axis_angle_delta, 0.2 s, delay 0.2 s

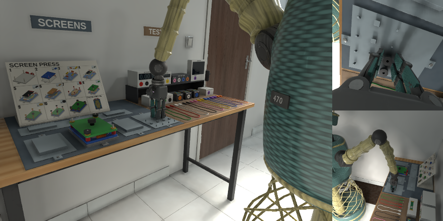R 418 -599 22, 0 0 -100, 58 -82 0, 30. Base. Camera 487 412 349, -10 -95 -29, -99 10 3

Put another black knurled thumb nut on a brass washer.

position: 0.0 -0.1 -0.1; rotation: -0.48 -0.86 0.16 0.1; gripper: 0.0
base: 0.0 0.0 0.0
